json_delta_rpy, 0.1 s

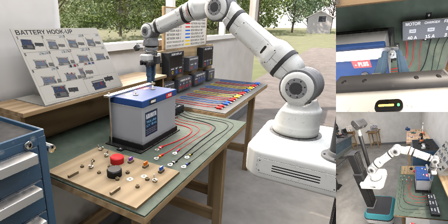R 729 -105 231, 0 0 -100, 0 -100 0, 19. Base. Camera -48 1008 487, 50 -82 -30, -85 -52 1

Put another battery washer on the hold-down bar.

{"arm": {"position": {"x": 0.1, "y": 0.0, "z": -1.3}, "grip": 0.15}}
